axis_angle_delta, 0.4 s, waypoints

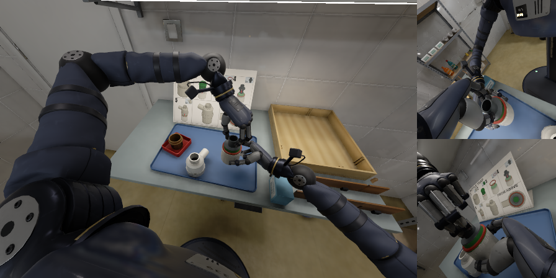R 434 103 122, -41 88 -24, 91 43 0, 61, tips 14 8 124, 23 83 125, 6 84 125, -10 42 56, -22 42 50. L 433 108 197, -3 -2 -100, 22 97 -3, 26, tips 15 -26 124, 24 -67 125, 7 -67 125, -10 -43 56, -22 -41 51. Camera 121 37 534, 60 31 -74, 46 -89 0

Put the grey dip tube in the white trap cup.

right position: 0.0 0.0 0.0; gripper: 4.6; thumb: 0.3 3.6 -0.7; index: -0.1 -1.8 -0.3; middle: 0.0 -1.6 -0.4; ring: 0.0 -0.1 0.0; little: 0.0 0.0 0.0
left position: 0.0 0.0 0.0; gripper: 3.7; thumb: 0.0 0.5 0.0; index: 0.0 -0.6 0.0; middle: 0.0 -0.6 0.0; ring: 0.0 0.1 0.2; little: 0.0 0.0 0.3
